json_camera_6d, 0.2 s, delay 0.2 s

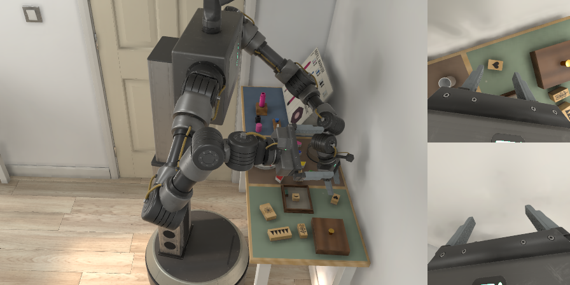R 267 23 1017, 98 1 21, 8 90 -43, 110. L 482 177 1664, 31 84 44, -53 54 -66, 64. Base. Camera 1285, 3 -76 -65
{"right": {"position": [0.267, 0.023, 1.017], "rotation": [0.193, -0.442, -0.876, 0.079, 0.897, -0.435], "gripper": 0.110}, "left": {"position": [0.482, 0.177, 1.664], "rotation": [0.788, 0.030, -0.615, -0.533, 0.535, -0.656], "gripper": 0.064}, "base": [0.000, 0.000, 0.000]}

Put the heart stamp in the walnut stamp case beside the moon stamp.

{"right": {"position": [0.267, 0.023, 1.017], "rotation": [0.192, -0.442, -0.876, 0.080, 0.897, -0.435], "gripper": 0.110}, "left": {"position": [0.497, 0.179, 1.666], "rotation": [0.822, -0.017, -0.570, -0.461, 0.567, -0.683], "gripper": 0.064}, "base": [0.000, 0.000, 0.000]}
